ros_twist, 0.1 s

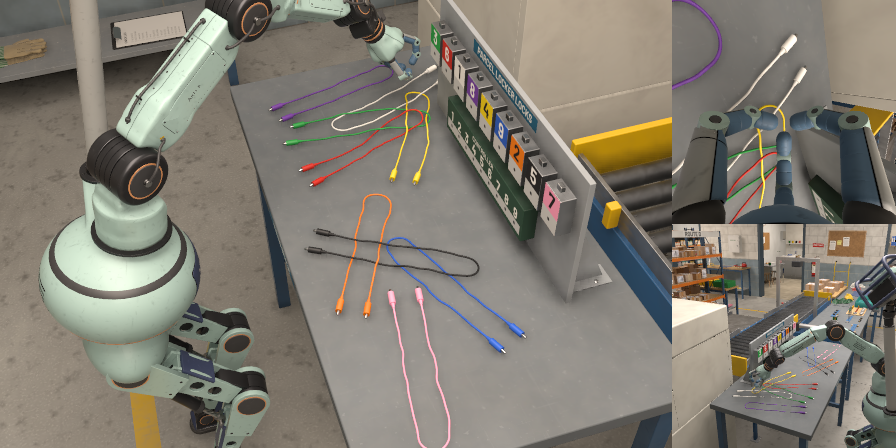R 660 312 927, 58 4 -81, 57 -73 37, 16, tips 0 -16 132, 14 8 132, -14 8 132. Base. Camera 71 -1322 2088, 16 70 -70, 96 -28 -6

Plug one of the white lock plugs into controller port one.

twist: {linear: {x: 0.130, y: 0.025, z: -0.086}, angular: {x: 0.18, y: -0.18, z: -0.31}}
gripper: {position: 0.016}
thumb: {thumb_x: 0.000, thumb_y: 0.000, thumb_z: 0.000}
index: {index_x: 0.000, index_y: 0.000, index_z: 0.000}
middle: {middle_x: 0.000, middle_y: 0.000, middle_z: 0.000}
cmd_vel: {linear: {x: 0.000, y: 0.000}, angular: {z: 0.00}}
